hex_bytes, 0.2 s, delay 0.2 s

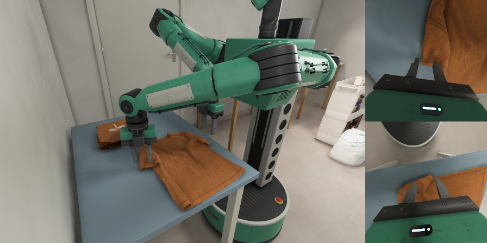R 109 358 660, 0 100 -1, 53 -1 -85, 51. L -140 394 505, 1 100 0, 99 -1 17, 37. Base. Camera 433, 0 44 90, 100 0 0

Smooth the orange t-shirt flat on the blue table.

80B8058098008008008A67FF80780C7FD80A7DAA9E800800800
